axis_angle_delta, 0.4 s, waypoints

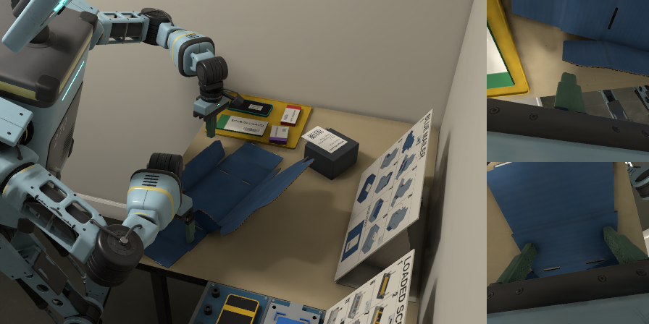R 356 -78 15, 0 0 -100, -85 53 0, 105. L 418 269 71, -4 -7 -100, -52 -85 8, 0. Base. Camera 623 -1145 1131, -6 77 -64, 100 7 0

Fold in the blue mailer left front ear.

right position: 0.0 0.0 -1.4; rotation: -0.14 0.76 0.64 0.1; gripper: 10.5
left position: 5.4 -4.6 -1.0; rotation: -0.86 0.51 -0.05 0.1
base: 0.0 0.0 0.0
